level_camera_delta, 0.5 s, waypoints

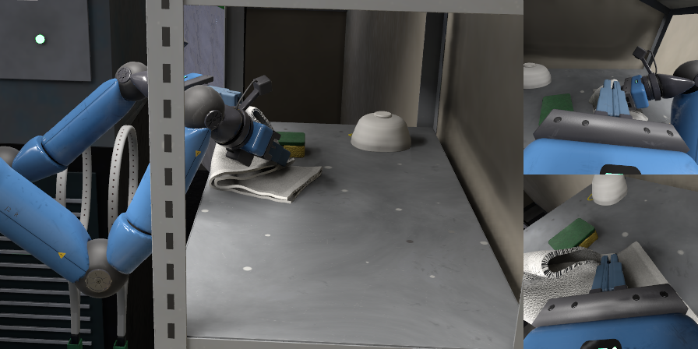R 42 480 1415, 58 54 61, 72 0 -69, 4. L -43 391 1457, 86 1 -51, -51 0 -86, 4. Camera 1885, 1 34 94, 100 -2 0

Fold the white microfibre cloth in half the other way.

R513488508500500500496 L500500500500500500496
